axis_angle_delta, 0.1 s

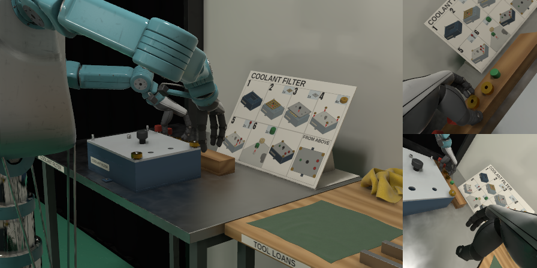R 416 -284 147, 0 0 -100, 91 41 0, 49, tips 16 15 124, 23 79 125, 6 79 125. L 579 91 63, 1 0 -100, -98 18 -1, 43, tips 15 -18 124, 24 -76 125, 6 -76 125. Base. Camera -445 -1349 511, 60 76 -24, 79 -62 0

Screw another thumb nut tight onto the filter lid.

right gripper: 4.8; thumb: 0.1 0.0 0.0; index: 0.0 0.0 0.0; middle: 0.0 0.0 0.0
left position: 0.0 0.0 0.0; gripper: 3.2; thumb: 0.0 -0.8 0.0; index: 0.0 0.9 0.0; middle: 0.0 0.7 0.0
base: 0.0 0.0 0.0
